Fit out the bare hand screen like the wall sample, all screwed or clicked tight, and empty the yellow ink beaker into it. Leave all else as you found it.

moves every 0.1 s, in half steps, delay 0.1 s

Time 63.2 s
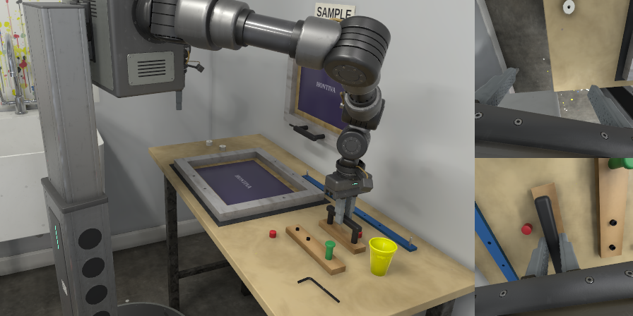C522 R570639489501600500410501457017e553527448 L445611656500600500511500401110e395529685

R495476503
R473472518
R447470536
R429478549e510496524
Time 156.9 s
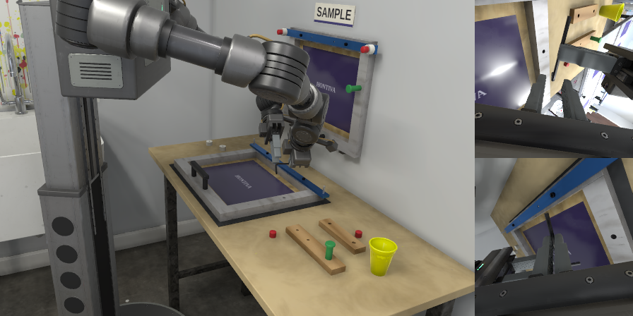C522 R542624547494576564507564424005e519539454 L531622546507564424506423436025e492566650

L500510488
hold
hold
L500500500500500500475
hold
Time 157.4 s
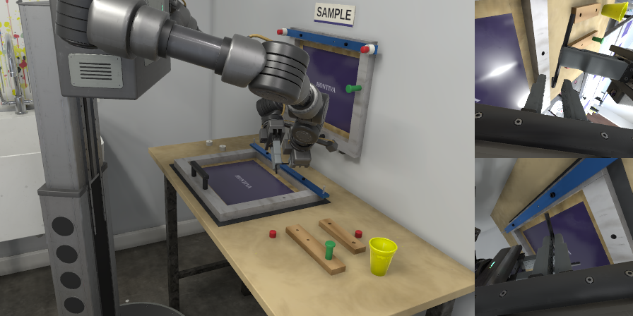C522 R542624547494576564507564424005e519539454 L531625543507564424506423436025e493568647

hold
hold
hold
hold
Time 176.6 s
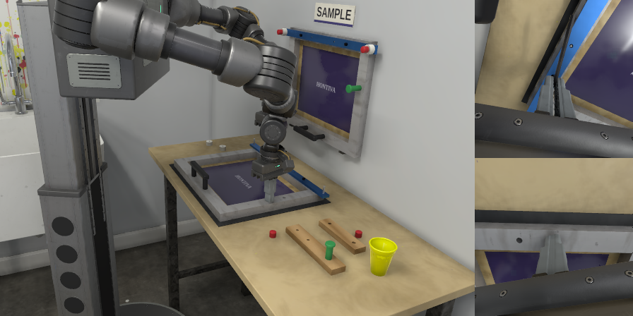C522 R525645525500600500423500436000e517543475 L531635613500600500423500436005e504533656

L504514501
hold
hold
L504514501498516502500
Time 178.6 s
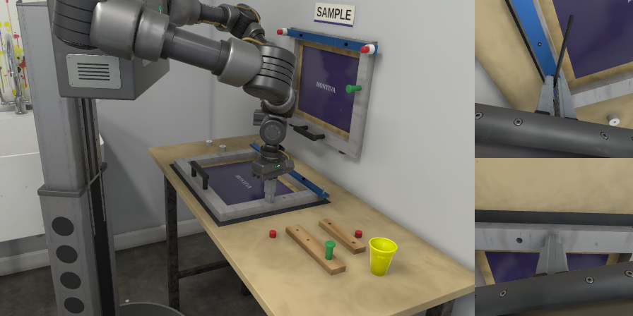C522 R525645525500600500423500436000e517543475 L529636612500600500401500516005e505531656

hold
L504508503500500500518
hold
hold
hold
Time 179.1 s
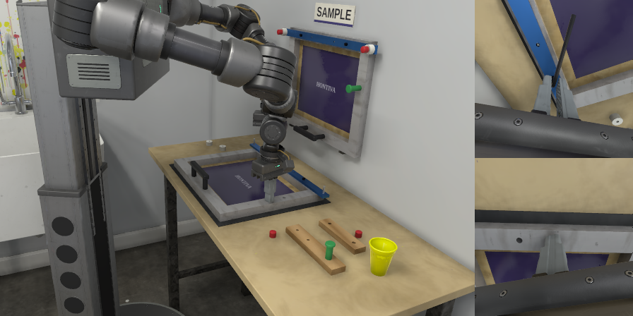C522 R525645525500600500423500436000e517543475 L529636612500600500402500517017e505532656

L503502496
L501502482
L500504465500496502500e520502477
L500504455500494502500e525502470
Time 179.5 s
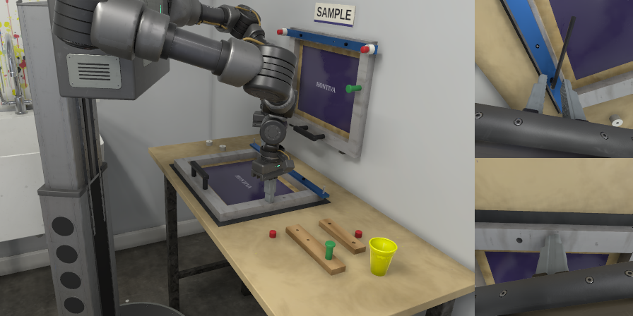C522 R525645525500600500423500436000e517543475 L529637611500600500402500517023e506532655

L500504451500494500500
L499504459500494500500
L499504471
L502504486
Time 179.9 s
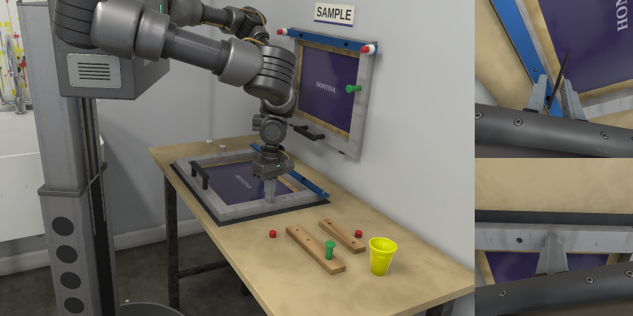C522 R525645525500600500423500436000e517543475 L528637601500600500401500513023e510533649

hold
hold
L502502500500500500478
hold
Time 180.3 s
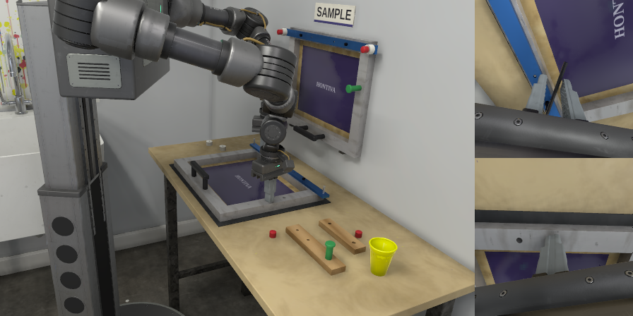C522 R525645525500600500423500436000e517543475 L528637599500600500401500513023e511534647

hold
hold
hold
hold
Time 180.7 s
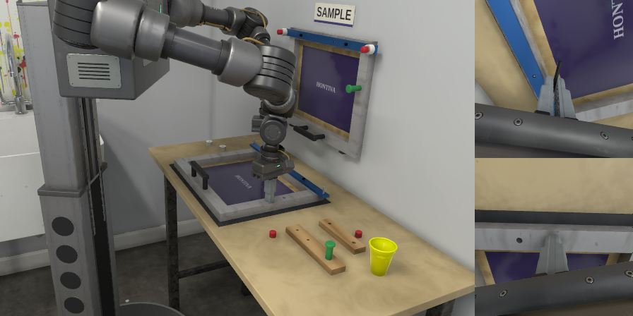C522 R525645525500600500423500436000e517543475 L528637599500600500401500513004e511534647

L504504503500502502500
L497504504500516502500
L489504506500530500500
L485504507500538500500
L482504509502540500500
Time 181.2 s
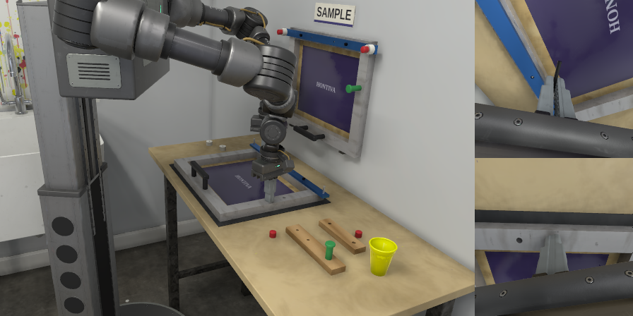C522 R525645525500600500423500436000e517543475 L526637599500600500403500524004e511534648

L484504511502540502500
L484504511502542502500
L485504514502540502500e497494506
L485504516502540500500e497490508
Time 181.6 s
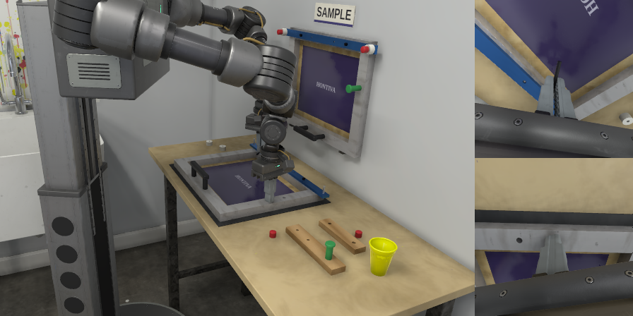C522 R525645525500600500423500436000e517543475 L522637601500600500414500551004e509533650

L487504516502542500500
L487506518502542502500
L489506518502542502500
L488506520502542500500
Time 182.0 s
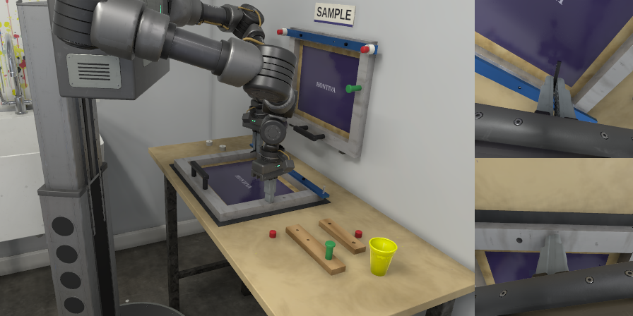C522 R525645525500600500423500436000e517543475 L519637604500600500432500574004e508531652

L490506521502542500500
L492508523502542502500
L492508525502542502500
L494508525502542500500
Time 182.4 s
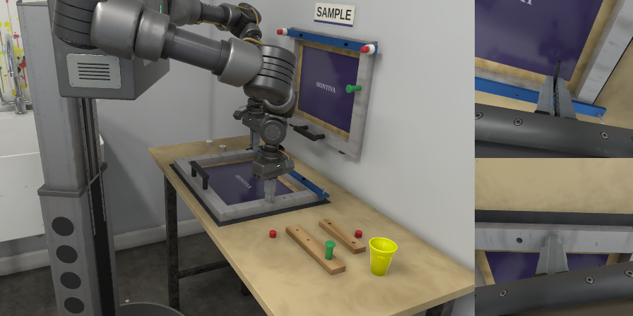C522 R525645525500600500423500436000e517543475 L517636607500600500456501590005e505531655

L496508526502542500500e495490507
L498508526502544502500e495492507
L499508528502544502500e488498512
L499510528502540500500e481510515
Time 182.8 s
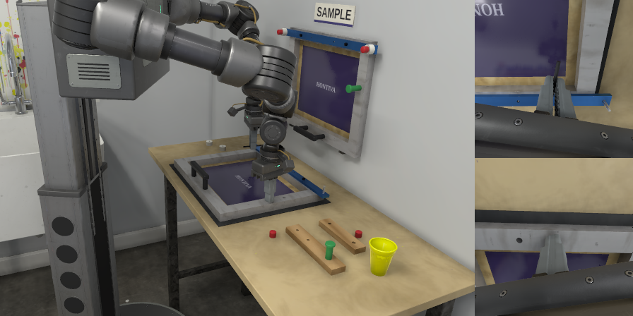C522 R525645525500600500423500436000e517543475 L516636611500600499485501599005e503529658

L500510522502526500500e483512513
hold
L502510511504504501500
L502510511
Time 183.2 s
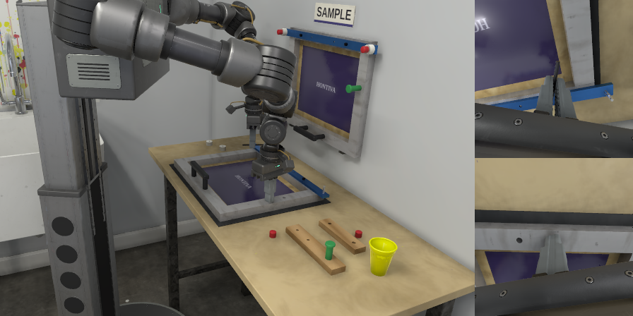C522 R525645525500600500423500436000e517543475 L515636613500600499502501600005e500530661

hold
L502510513502506500500
L503510517502516500500
L504510523502528500500
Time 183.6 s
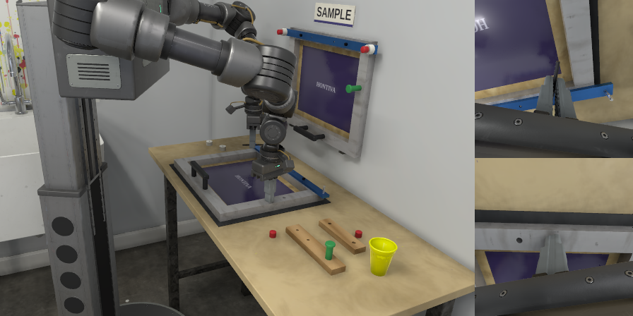C522 R525645525500600500423500436000e517543475 L515636613501600499503501600005e500530661

L505510527502536500500
L507510530504536501500
L509510530504536501500
L509510528504534501500
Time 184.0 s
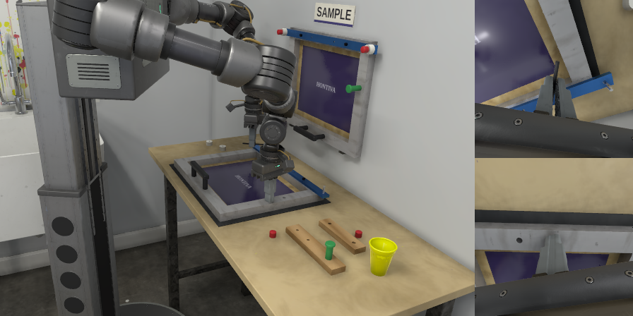C522 R525645525500600500423500436000e517543475 L516636616500600499524501597006e499529662

L508510524502522500500
L507510517502510500500
hold
hold
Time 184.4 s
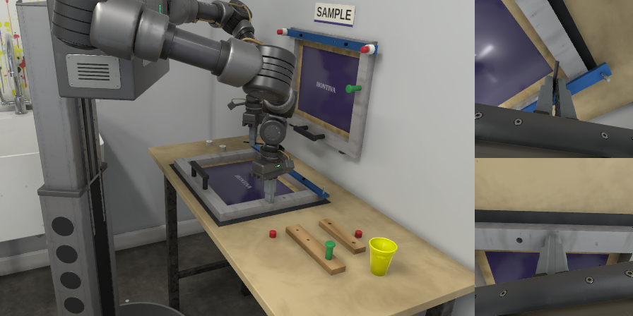C522 R525645525500600500423500436000e517543475 L516636618500600499539501592006e498528663

L510510522504520499500
L514510527504532499500
L512510524502524498500
L511510518502512498500
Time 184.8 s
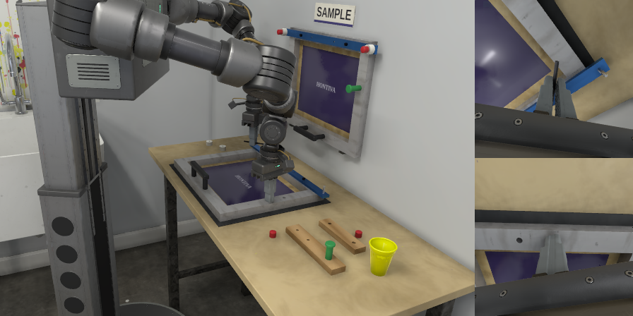C522 R525645525500600500423500436000e517543475 L517636619500600499549501587006e497528664

L509510516
hold
L508510514504500501500
L505510509504488501500
